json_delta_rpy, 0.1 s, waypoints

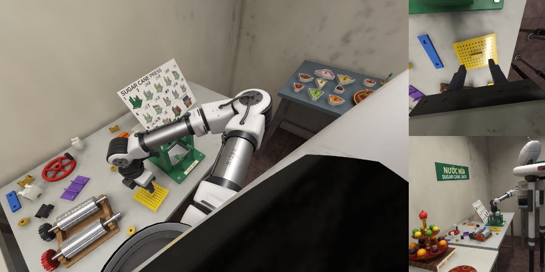R 567 1 87, -1 0 -100, -88 -48 1, 51. Base. Head -34 49. Camera 235 -44 662, 54 -37 -75, -57 -82 0

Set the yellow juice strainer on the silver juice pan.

{"arm": {"position": {"x": 0.2, "y": -1.3, "z": -12.0}, "rotation": {"roll": -0.4, "pitch": -0.2, "yaw": -0.6}}, "base": {"forward": 0.2, "left": 0.1, "turn_left": 0.0}, "head": {"pan": 0.2, "tilt": 0.0}}
